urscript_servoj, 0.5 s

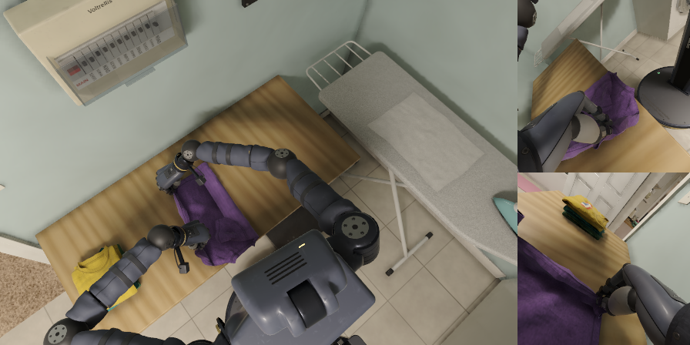R joints 66 9 -80 49 106 -50 -59, 617 57 45, 1 13 -99, 14 98 13, 0, tips 15 40 125, 21 51 126, 2 47 125, -12 47 121, -27 49 109. L joints 80 45 -101 119 89 -53 -25, 373 89 101, -2 17 -99, 11 98 16, 0, tips 15 -36 126, 23 -48 125, 8 -48 126, -13 -47 121, -28 -49 109. Torso joints 742. Base. Camera 80 71 1266, 30 -24 -92, -62 -79 0
servoj([1.1504, 0.1495, -1.3949, 0.8535, 1.8464, -0.8665, -1.0295]) # right
rq_move(255) # right
set_thumb([0.015, 0.040, 0.125]) # right
set_index([0.021, 0.051, 0.126]) # right
set_middle([0.002, 0.047, 0.125]) # right
set_ring([-0.012, 0.047, 0.121]) # right
set_little([-0.027, 0.049, 0.109]) # right
servoj([1.4041, 0.7916, -1.7583, 2.0827, 1.5536, -0.9330, -0.4429]) # left
rq_move(255) # left
set_thumb([0.015, -0.036, 0.126]) # left
set_index([0.023, -0.048, 0.125]) # left
set_middle([0.008, -0.048, 0.126]) # left
set_ring([-0.013, -0.047, 0.121]) # left
set_little([-0.028, -0.049, 0.109]) # left
set_torso([0.742])
set_base([0.000, 0.000, 0.0000])

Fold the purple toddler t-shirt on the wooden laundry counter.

servoj([1.1076, 0.2167, -1.3253, 0.8989, 1.8985, -0.8734, -1.1263]) # right
rq_move(254) # right
set_thumb([0.019, 0.074, 0.107]) # right
set_index([0.019, 0.030, 0.116]) # right
set_middle([0.005, 0.037, 0.120]) # right
servoj([1.4533, 0.5628, -1.7787, 2.0547, 1.4061, -0.9925, -0.0702]) # left
rq_move(254) # left
set_thumb([0.019, -0.075, 0.107]) # left
set_index([0.018, -0.030, 0.116]) # left
set_middle([0.005, -0.037, 0.120]) # left
set_ring([-0.013, -0.048, 0.122]) # left
